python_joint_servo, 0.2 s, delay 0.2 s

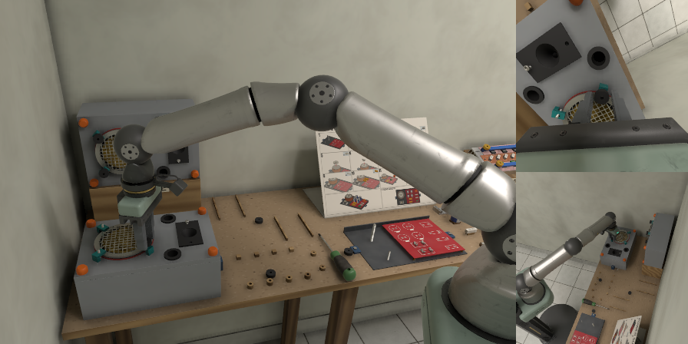R joints 17 64 43 59 -41 70 -169, 720 20 156, 0 0 -100, -17 98 0, 30. Torso joints 566. Base. Camera 295 597 670, 26 -85 -45, -95 -31 4
arm.servo_j([0.300, 1.123, 0.745, 1.024, -0.709, 1.223, -2.952])
arm.gripper.move(0.030)
torso.move(0.566)
base.move(0.000, 0.000, 0.000)

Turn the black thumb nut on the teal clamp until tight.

arm.servo_j([0.299, 1.126, 0.744, 1.017, -0.709, 1.225, -2.955])
arm.gripper.move(0.000)
